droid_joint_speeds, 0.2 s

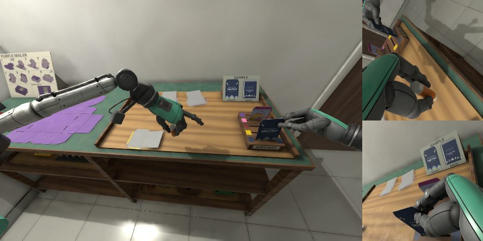R joints 31 17 10 98 80 -76 20, 575 -167 889, -9 94 -33, 99 10 3, 0, tips 15 39 123, 24 49 125, 6 50 124, -10 42 56, -22 41 51. L joints 87 70 -71 118 102 -63 -48, 476 173 869, 20 6 -98, -3 100 6, 12, tips 16 -32 124, 21 -59 127, 4 -58 126, -24 -139 101, -20 -37 55. Torso joints 158. Base. Head 18 29. Camera 190 28 1204, 69 27 -67, 30 -95 -7

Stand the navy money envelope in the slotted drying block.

[0.00, 0.00, -0.04, -0.01, -0.01, 0.00, -0.04, 1.00, 0.000, 0.000, 0.000, 0.000, 0.000, 0.000, 0.000, 0.000, 0.000, 0.000, 0.000, 0.000, 0.000, 0.000, 0.000, 0.00, 0.00, 0.00, 0.00, 0.00, 0.00, 0.00, 1.00, 0.000, 0.000, 0.000, 0.000, 0.000, 0.000, 0.000, 0.000, 0.000, 0.000, 0.000, 0.000, 0.000, 0.000, 0.000, 0.000, 0.000, 0.000, 0.00, 0.00, 0.00]
